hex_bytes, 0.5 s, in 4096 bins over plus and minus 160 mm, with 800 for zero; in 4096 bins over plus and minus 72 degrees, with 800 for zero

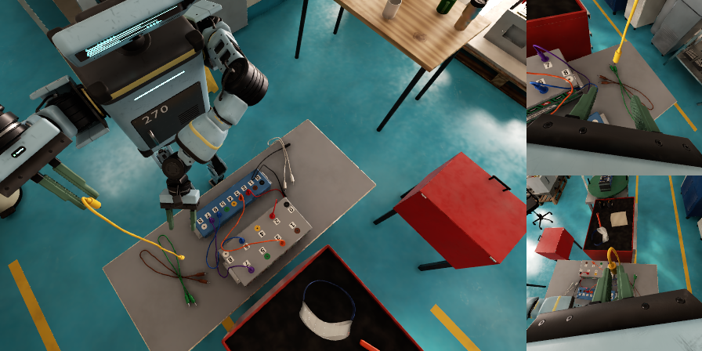R -283 438 144, 57 71 -41, -57 -2 -82, 11. L -246 898 200, -3 70 -71, -100 0 3, 59. Base. Camera 1149, 1 92 39, 100 -2 0

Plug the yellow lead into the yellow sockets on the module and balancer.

800800800800800800FFF800800800800800800758800800800
